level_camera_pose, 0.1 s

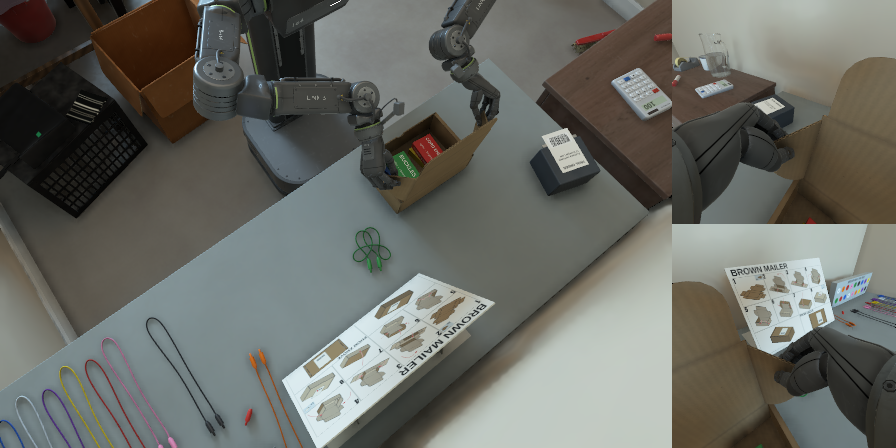R 149 978 455, 63 75 -22, -33 -1 -95, 0, tips 12 37 102, 19 47 105, 4 47 104, -11 48 103, -23 45 92. L 360 979 608, 0 74 -67, -100 0 0, 0, tips 13 -36 103, 17 -46 105, 3 -46 105, -10 -46 102, -23 -44 92. Base. Camera 1939, 1 94 33, 100 -1 0
R537745364563575478467499405000t500500500i500500500m500500500r500500500l500500500 L590745402500574433400500500000t500500500i500500500m500500500r500500500l500500500 B500500500

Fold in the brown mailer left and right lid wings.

R541745367560575471457500410000t504523487i498486493m500492496r502494498l500501500 L585745400508574434401500489000t504476487i500516493m501508496r500503499
